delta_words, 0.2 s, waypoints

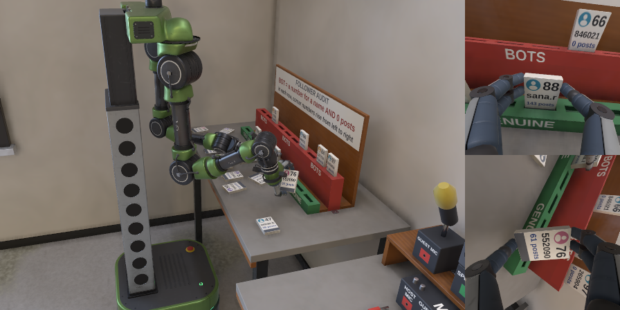R 212 724 1314, 51 59 63, 20 -79 58, 80, tips 0 -47 145, 12 49 147, -12 49 147. L 196 731 1594, 95 15 29, 30 0 -96, 53, tips 0 36 145, 12 -35 147, -12 -35 147. Base. Camera 824, 1 43 90, 100 -1 0

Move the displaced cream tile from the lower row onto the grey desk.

R left 9 down 13 near 22 tipnear 22 ccw 12 tipleft 4 close 15t500508500i500492500m500492500 L down 1 tipaway 0 close 15t500490498i500507499m500507499 B500500500
